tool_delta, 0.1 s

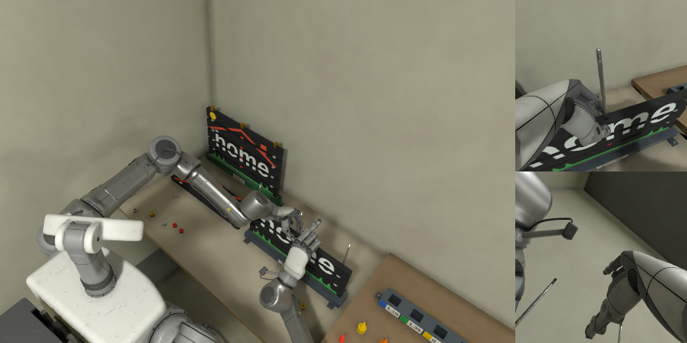R 223 944 733, 67 1 74, 1 -100 1, 73, tips 9 -10 133, 16 111 135, 6 47 81, -11 43 71. L 188 1082 839, 37 88 -30, -67 3 -74, 14, tips 16 -32 134, 28 -62 136, 6 -63 135, -11 -46 60. Base. Camera 1270, 3 68 74, 100 -4 0

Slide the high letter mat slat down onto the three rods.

R500500500500500500501t500500500i500501500m500500500r500500500 L500500500500500500501t500501500i500499500m500499500r500500500 B500500500
